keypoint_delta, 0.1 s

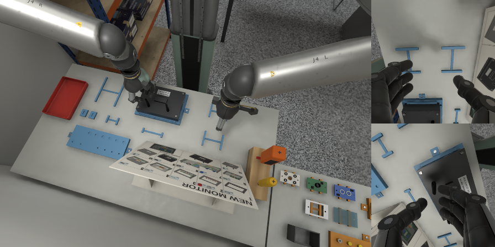R -181 638 357, 0 100 1, 58 -1 81, 18, tips 0 -19 145, 23 17 147, 0 17 147, -23 17 146. L 130 660 266, 1 100 1, -36 1 -93, 69, tips 0 44 145, 23 -43 147, 0 -43 147, -23 -43 147. Base. Camera 789, -2 94 35, 100 2 0

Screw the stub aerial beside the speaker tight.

R500509500512500499489500501t500499500i500499500m500501500r500500500 L500500500498500496502500504t500500500 B500500500
